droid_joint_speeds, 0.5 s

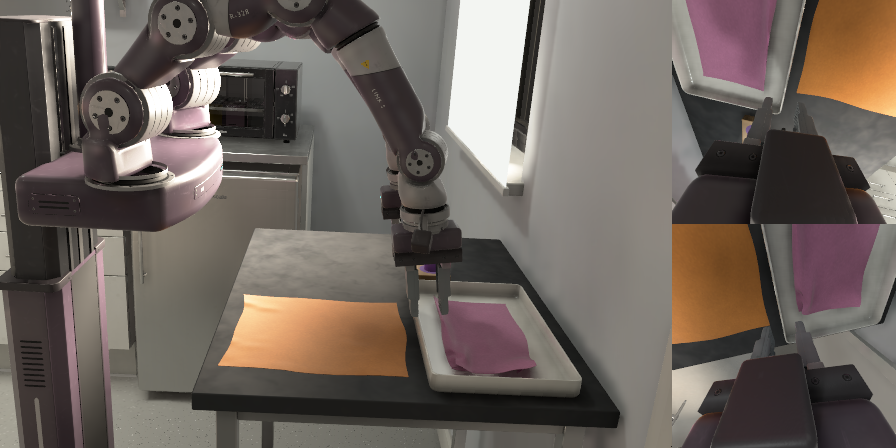R joints 9 39 21 87 4 26 -104, 517 -259 964, 13 1 -99, 99 2 13, 32. L joints -29 46 20 72 -5 36 -56, 510 -41 964, 12 0 -99, -99 -2 -12, 33. Torso joints 799. Base. Camera 377 -1165 1373, 0 95 -31, 100 2 5

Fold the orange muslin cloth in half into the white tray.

[0.12, -0.47, 0.30, 0.69, -0.05, -0.35, -0.05, 0.39, -0.26, -0.48, 0.31, 0.64, 0.11, -0.33, 0.17, 0.38, 0.000, 0.000, 0.000, 0.000]
